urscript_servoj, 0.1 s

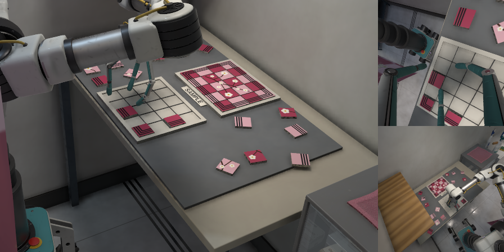R joints 117 19 -101 118 120 -79 90, 412 42 60, -29 -3 -96, 96 3 -29, 88, tips 0 -50 199, 43 25 199, -44 25 199. Torso joints 214. Base. Camera 87 -1283 922, 30 76 -58, 94 -33 6
servoj([2.0495, 0.3329, -1.7627, 2.0516, 2.0864, -1.3813, 1.5711])
rq_move(127)
set_thumb([0.000, -0.050, 0.199])
set_index([0.043, 0.025, 0.199])
set_middle([-0.044, 0.025, 0.199])
set_torso([0.214])
set_base([0.000, 0.000, 0.0000])

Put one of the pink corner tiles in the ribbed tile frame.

servoj([2.0251, 0.2148, -1.7496, 1.8340, 2.1584, -1.3502, 1.6980])
set_thumb([0.000, -0.051, 0.199])
set_index([0.043, 0.025, 0.200])
set_base([0.000, 0.000, -0.0002])
